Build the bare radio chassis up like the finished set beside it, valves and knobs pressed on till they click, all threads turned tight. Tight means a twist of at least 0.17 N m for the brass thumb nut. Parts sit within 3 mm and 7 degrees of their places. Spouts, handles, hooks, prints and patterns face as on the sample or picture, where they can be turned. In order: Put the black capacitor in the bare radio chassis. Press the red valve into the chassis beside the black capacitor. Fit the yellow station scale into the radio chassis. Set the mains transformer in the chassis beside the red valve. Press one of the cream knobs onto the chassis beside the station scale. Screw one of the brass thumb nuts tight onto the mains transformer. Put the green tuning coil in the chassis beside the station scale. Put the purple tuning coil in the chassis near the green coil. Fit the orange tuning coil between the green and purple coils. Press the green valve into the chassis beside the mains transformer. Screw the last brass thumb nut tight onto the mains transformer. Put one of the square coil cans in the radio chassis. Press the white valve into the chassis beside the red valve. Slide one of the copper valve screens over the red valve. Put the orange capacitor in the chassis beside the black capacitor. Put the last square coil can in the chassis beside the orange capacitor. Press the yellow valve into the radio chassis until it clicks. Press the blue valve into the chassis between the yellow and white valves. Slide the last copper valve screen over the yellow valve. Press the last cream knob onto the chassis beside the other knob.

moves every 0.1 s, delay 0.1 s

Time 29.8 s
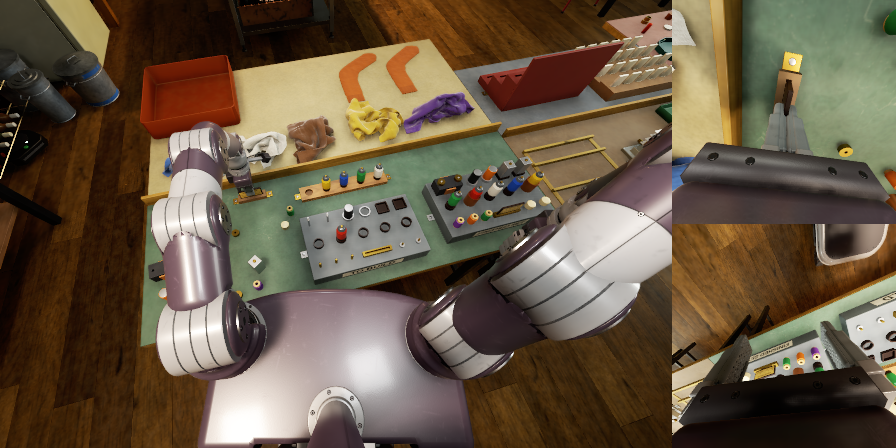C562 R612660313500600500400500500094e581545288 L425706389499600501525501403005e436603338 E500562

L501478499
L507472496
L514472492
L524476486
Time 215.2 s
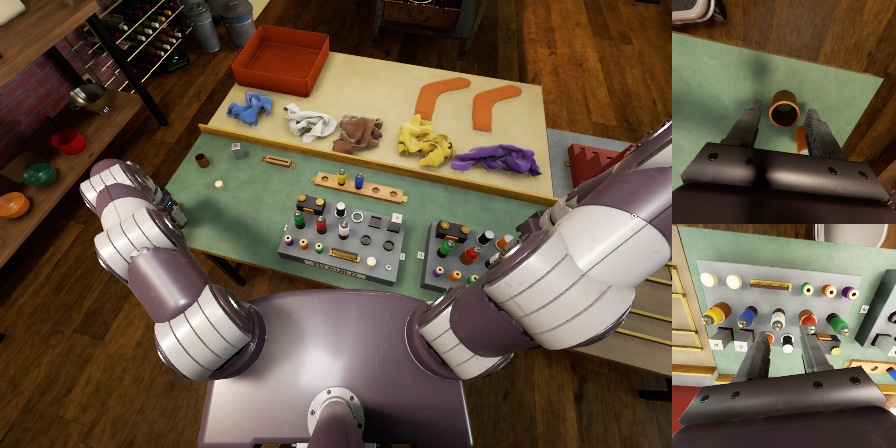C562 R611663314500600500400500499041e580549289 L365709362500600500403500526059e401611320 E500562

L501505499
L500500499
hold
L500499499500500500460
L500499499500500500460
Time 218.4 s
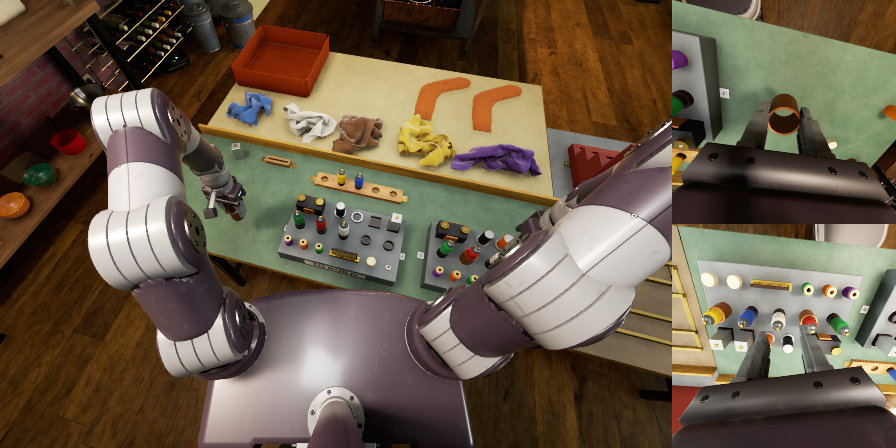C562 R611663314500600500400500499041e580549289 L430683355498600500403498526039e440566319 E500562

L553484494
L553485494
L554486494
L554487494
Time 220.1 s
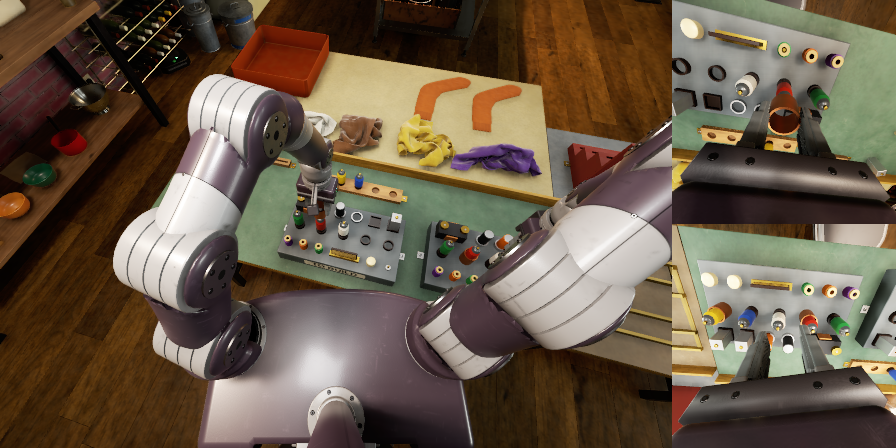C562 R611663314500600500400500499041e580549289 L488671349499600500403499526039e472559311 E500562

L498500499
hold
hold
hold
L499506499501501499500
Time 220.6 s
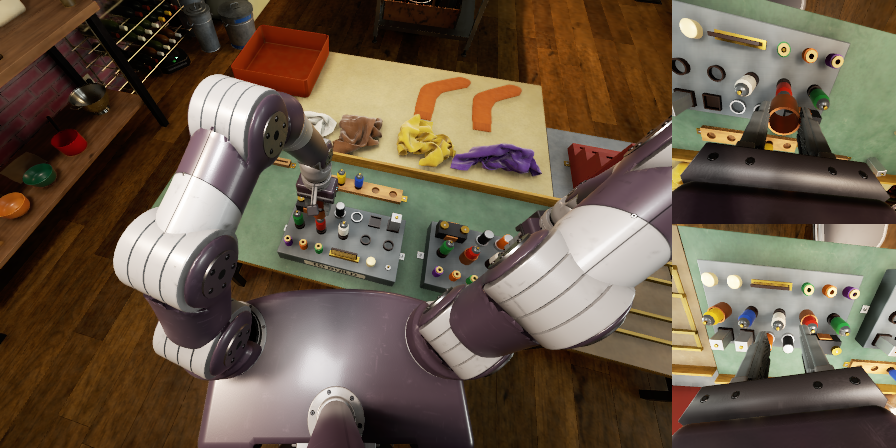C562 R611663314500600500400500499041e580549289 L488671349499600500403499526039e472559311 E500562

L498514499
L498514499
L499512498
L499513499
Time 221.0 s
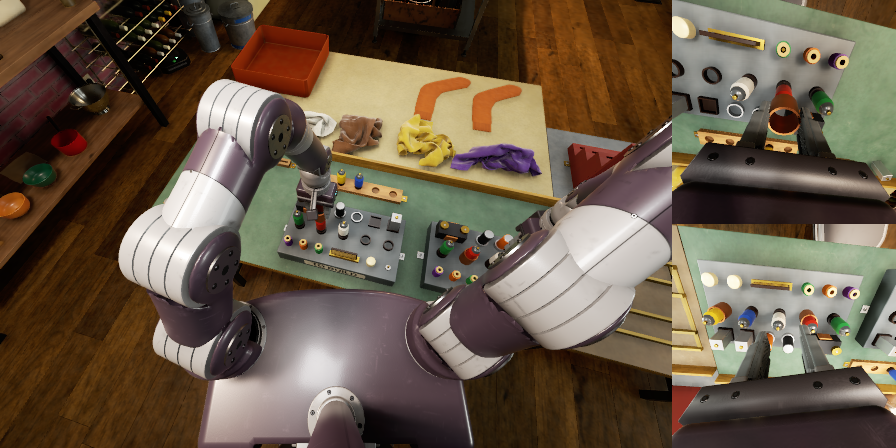C562 R611663314500600500400500499041e580549289 L488677349500600500404500527039e473562313 E500562

L499517498
L499521499
L499524499
L499524499
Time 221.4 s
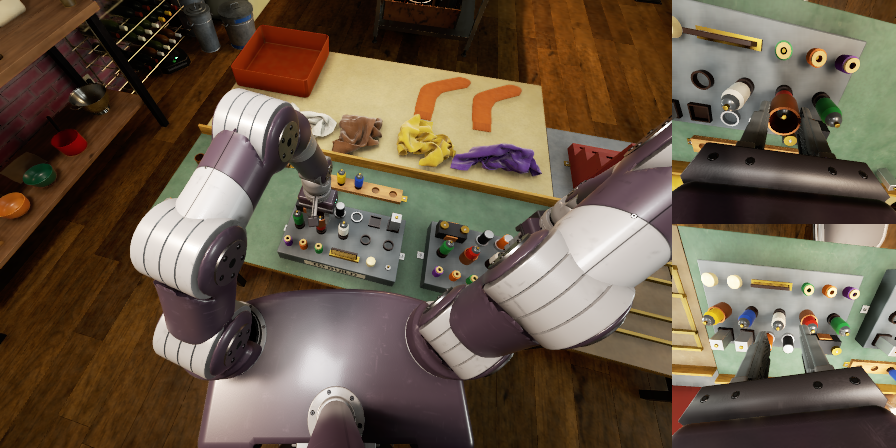C562 R611663314500600500400500499041e580549289 L488686349500600500404500527039e475569318 E500562

L499523499
L498519498
L499515499
L499512498
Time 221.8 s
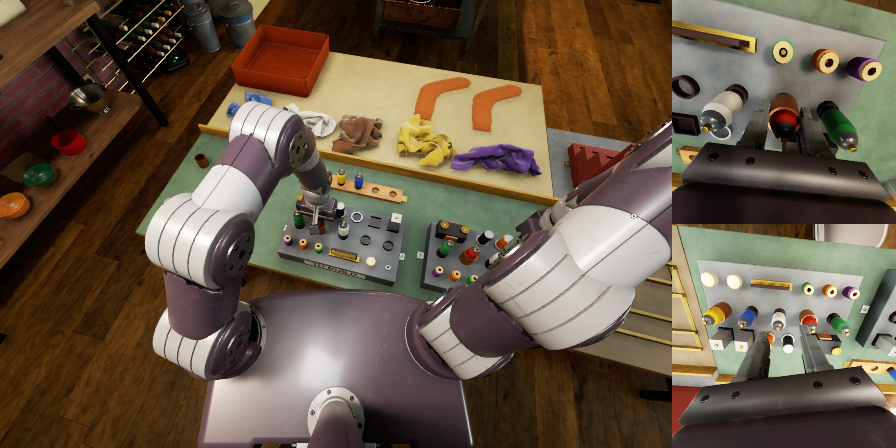C562 R611663314500600500400500499041e580549289 L488695349500600500404500527039e476576321 E500562

L499511499
L499508499
hold
hold
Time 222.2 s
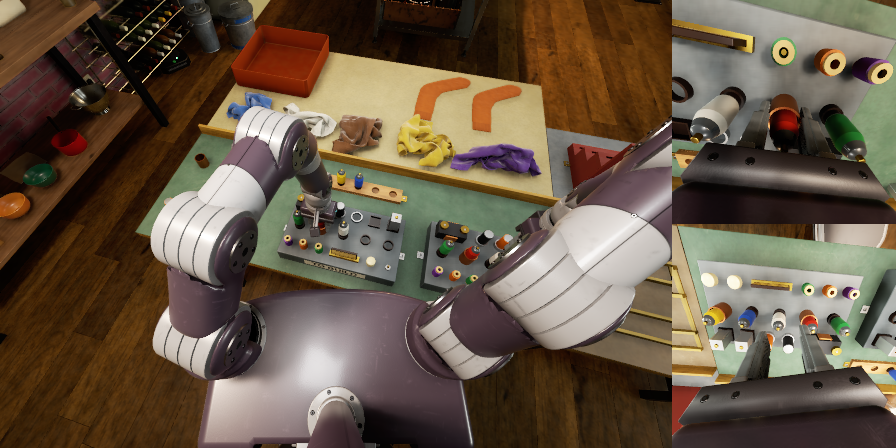C562 R611663315500600500400500499041e580549289 L488697350500600501404500527039e476578322 E500562

hold
L499507498
R499499499 L499511498
L498512498
L498515497
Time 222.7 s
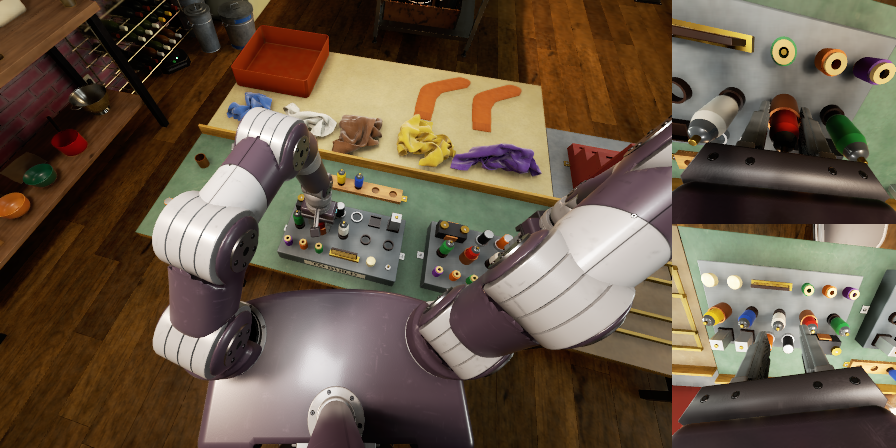C562 R611663315500600500400500499041e580549290 L488698350500600501404500527039e476579323 E500562

hold
hold
hold
L498510497
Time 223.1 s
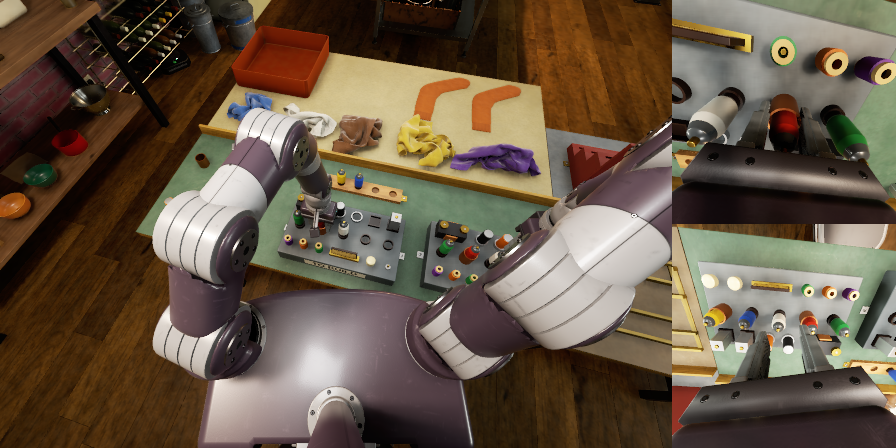C562 R611663315500600500400500499041e580549290 L488698351500600502404500527039e476579323 E500562

L498505497
L498502497
L499499497498499500511
hold
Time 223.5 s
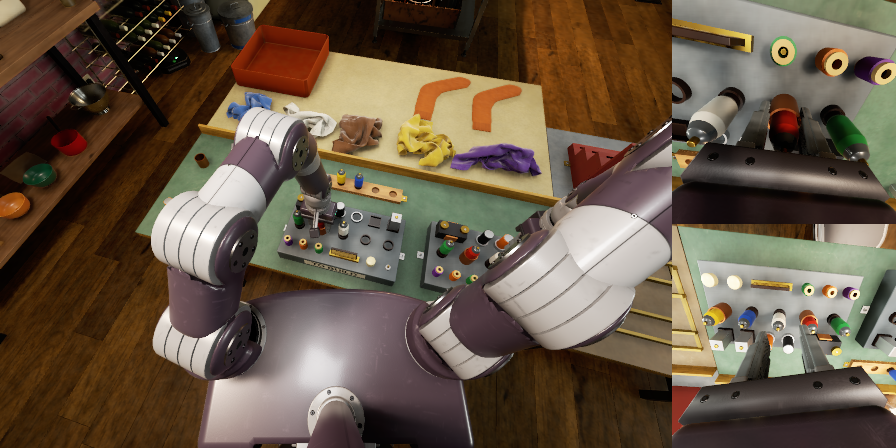C562 R611663314500600500400500499041e579549289 L488698350501600502404500527039e476578322 E500562

hold
hold
hold
hold
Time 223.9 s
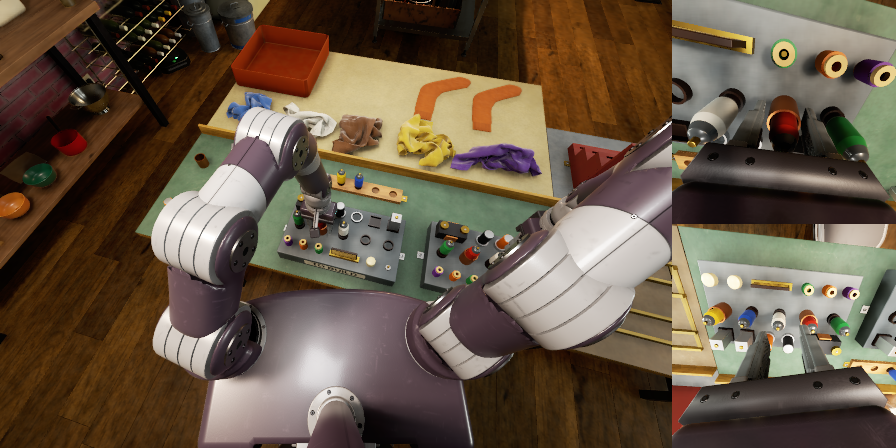C562 R611663314500600500400500499041e580549289 L488698349500600500403500526050e476578322 E500562

L499489499
L499477499
L499467499
L499462499
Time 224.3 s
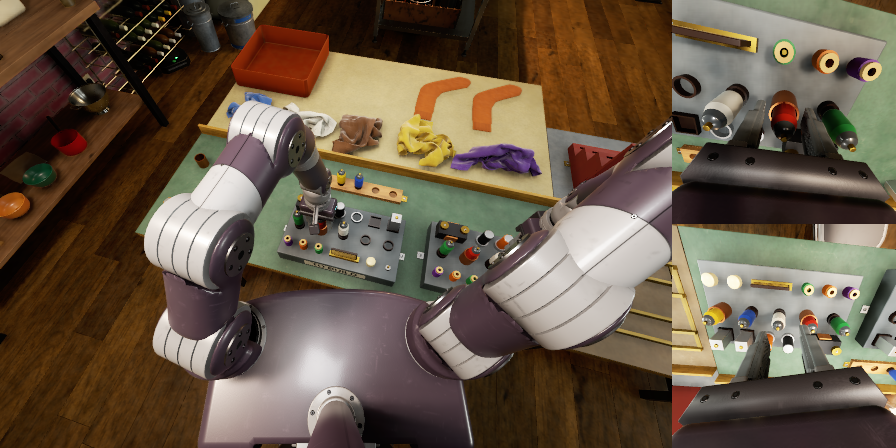C562 R611663314500600500400500499041e580549289 L488689349501600500403500526050e475571319 E500562

L499464501500499500500
L499471502500497500490
L498481503500494501500
L498490504500492501500
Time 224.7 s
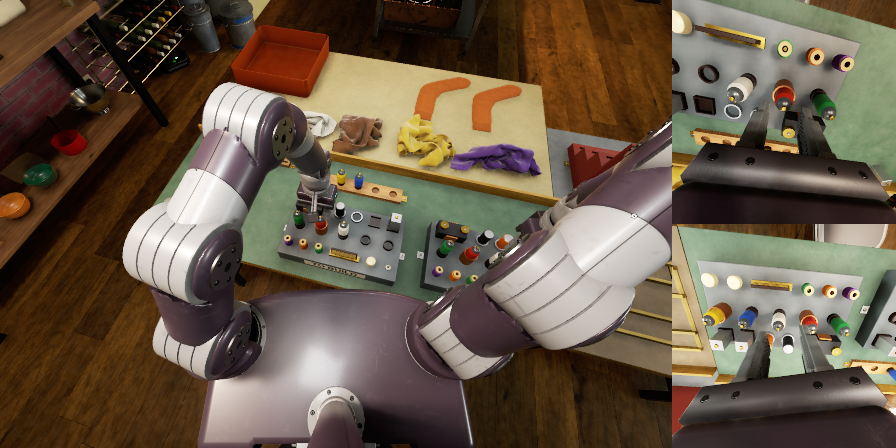C562 R611663314500600500400500499041e580549289 L488677350500600501402500521040e473563314 E500562

L499497507500488500500
L498501509500485500500
L498503510500484500500
L498504510500483500500
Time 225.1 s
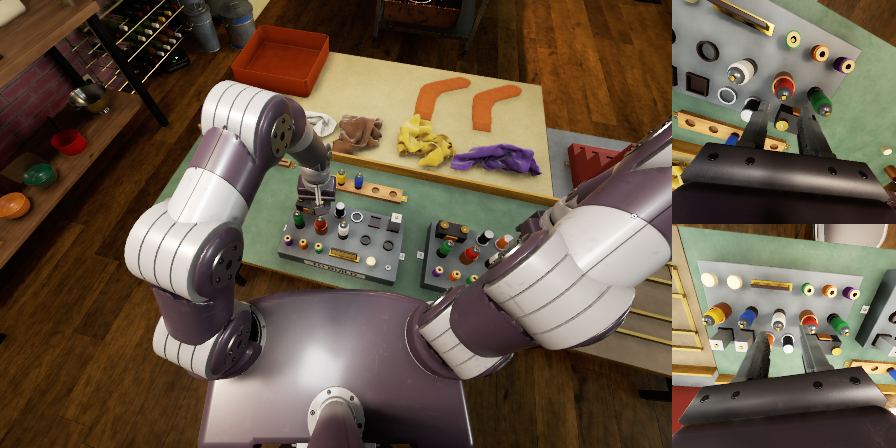C562 R611663314500600500400500499041e580549289 L488677354500600500400500500040e473564316 E500562

L498504510500482500500
L497505510500482500500
L497507509500482500500
L498507510501482500500
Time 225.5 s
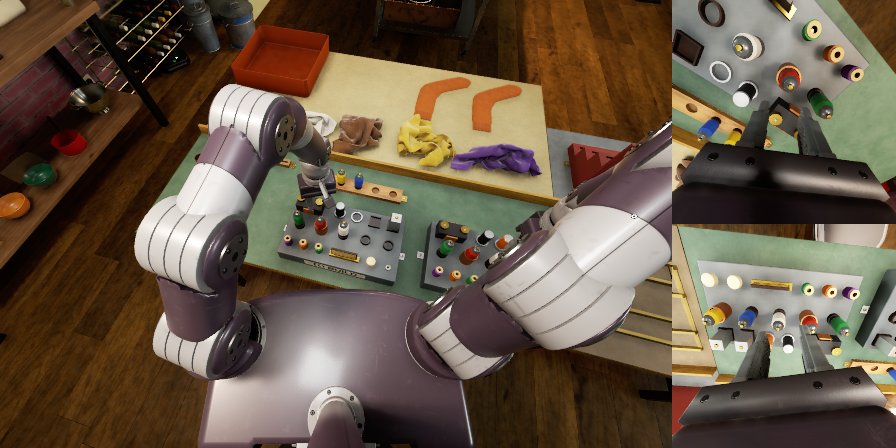C562 R611663314500600500400500499041e580549289 L487680359499600499404499473040e472568320 E500562

L499507510501482500500
L498507510501483500500
L498507510501483500500
L498507510500483500500
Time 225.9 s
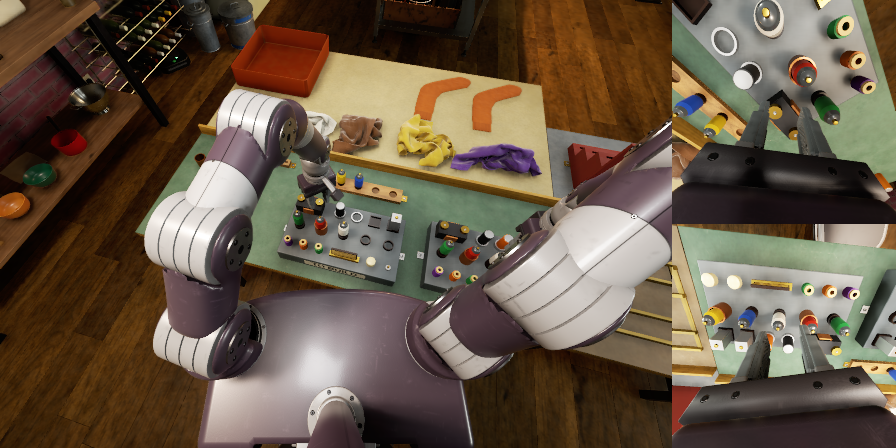C562 R611663314500600500400500499041e580549289 L487683364499600500415499448040e472572323 E500562

L498507509500484500500
L498505508501486500500
L498504505501490500500
L499502502500494499500
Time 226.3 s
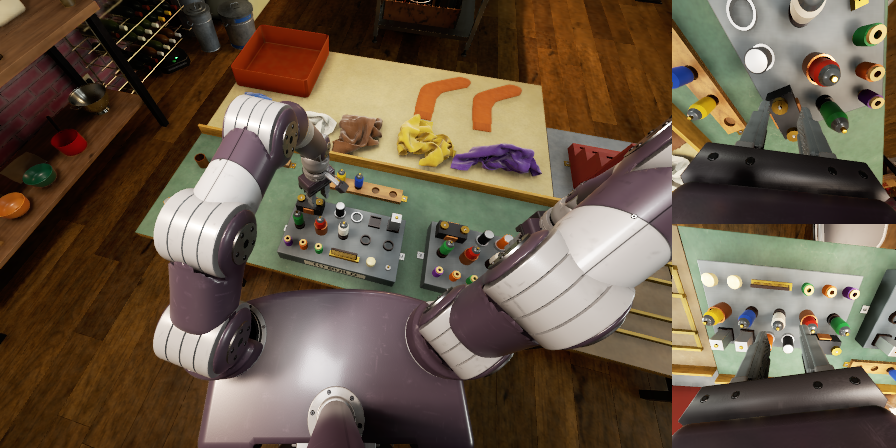C562 R611663314500600500400500499041e580549289 L486686367499600500427499431040e472576325 E500562

L499500501500497499500
hold
hold
hold
L500507499
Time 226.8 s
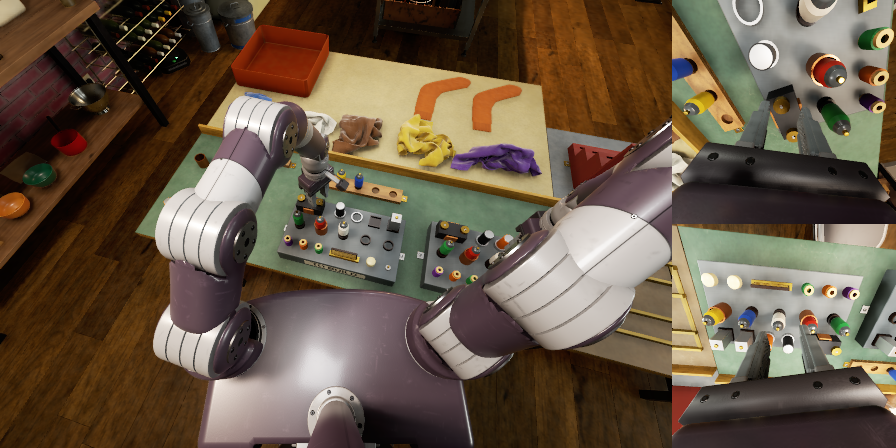C562 R611663314500600500400500499041e580549289 L486686368500600499429499429040e472577326 E500562

L500515500501500500500
L500516500
L500511500
L500506499
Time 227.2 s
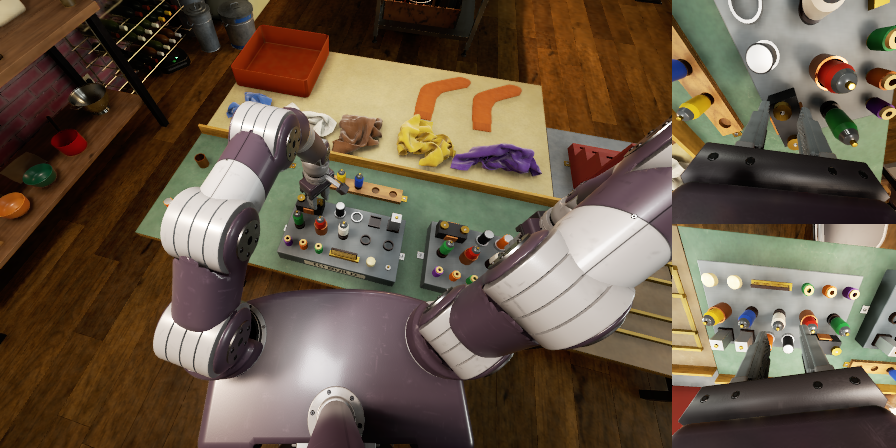C562 R611663314500600500400500499041e580549289 L487692368499600500429500429040e473581327 E500562

hold
hold
L499499499500500500461
hold
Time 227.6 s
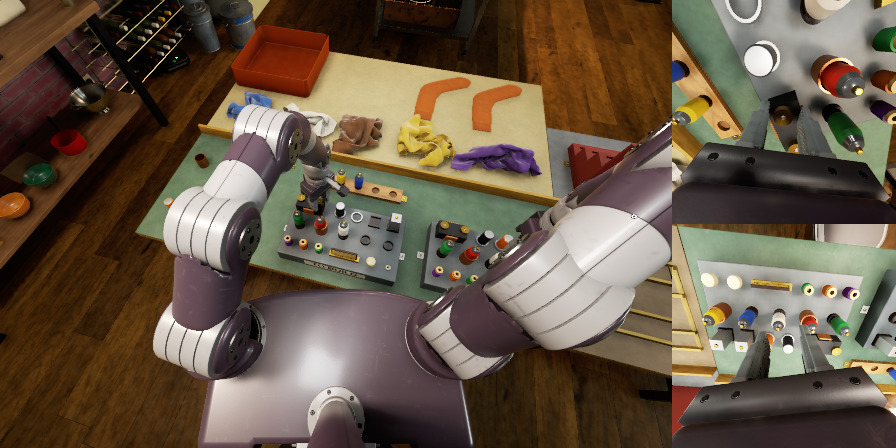C562 R611663314500600500400500499041e580549289 L487693368499600500429500429040e473582328 E500562

L499499499
hold
hold
hold
L498499498500523500500
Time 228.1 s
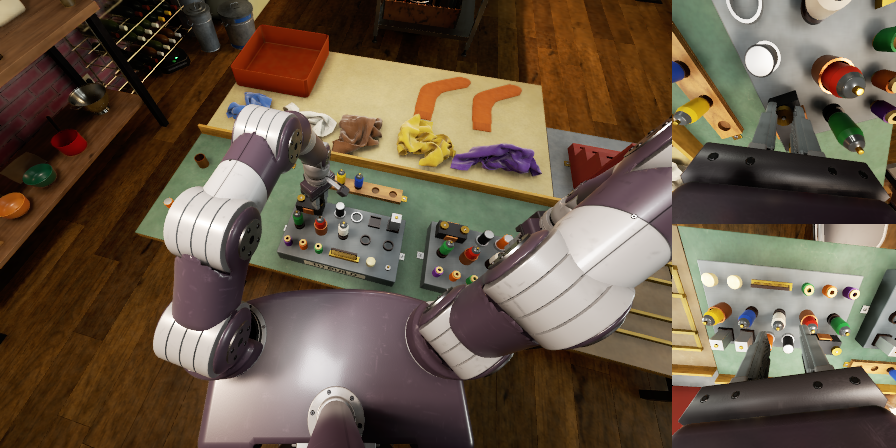C562 R611663314500600500400500499041e579549288 L487693368499600500429500430022e473582327 E500562

L498499498500546500500
L499499498500556500500
L499499498500558500500
L499499499500557500500
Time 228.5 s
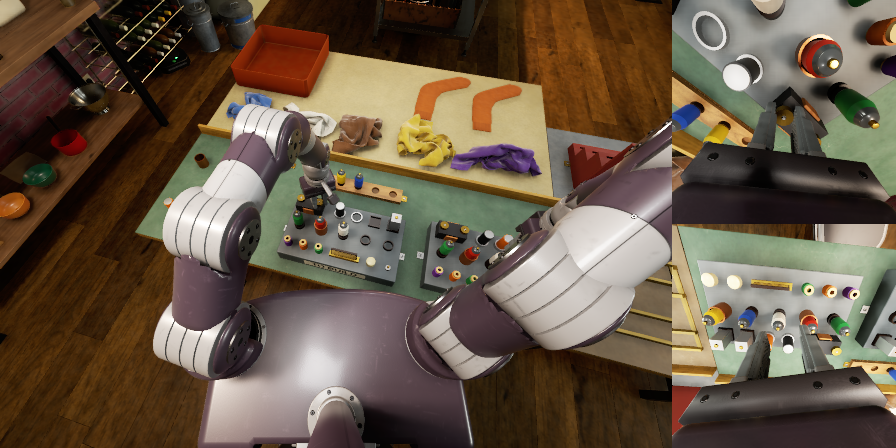C562 R611663314500600500400500499041e579549289 L487693368500600501401500485024e473581327 E500562

L499499500500552500500
L499499500500533500500
L500499499500513501500
hold
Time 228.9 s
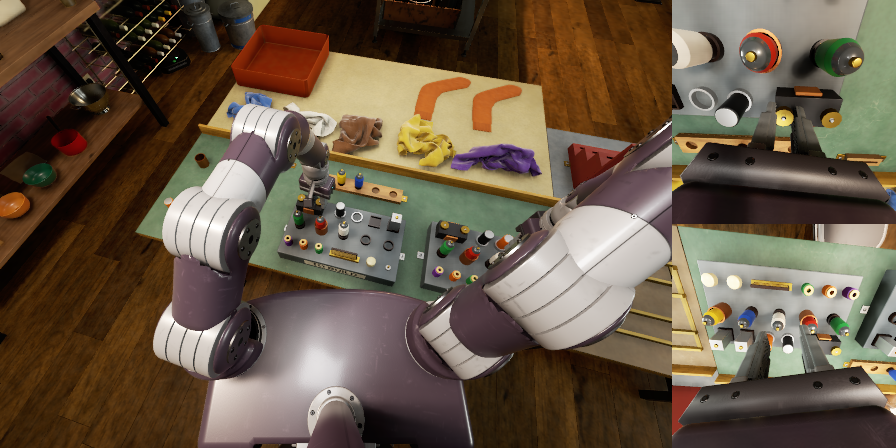C562 R611663314500600500400500499041e580549289 L487693368501600501410500543023e473581328 E500562

hold
L500499499500501500512
hold
hold
